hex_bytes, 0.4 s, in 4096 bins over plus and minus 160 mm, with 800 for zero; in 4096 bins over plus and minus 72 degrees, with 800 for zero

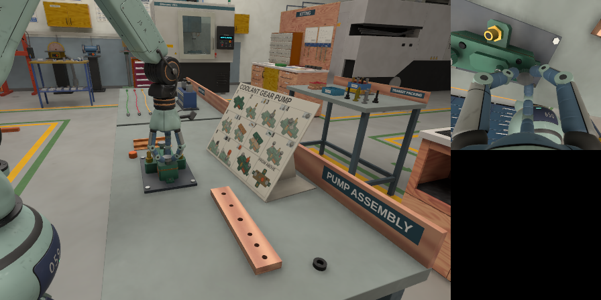R -168 324 724, -1 100 0, 13 0 -99, 25, tips 0 -22 146, 19 5 146, -14 14 146. Base. Camera 409, 1 38 92, 100 -2 0

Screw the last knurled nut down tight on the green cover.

800800800800800800C588007CD8038358308047C4811803800800800
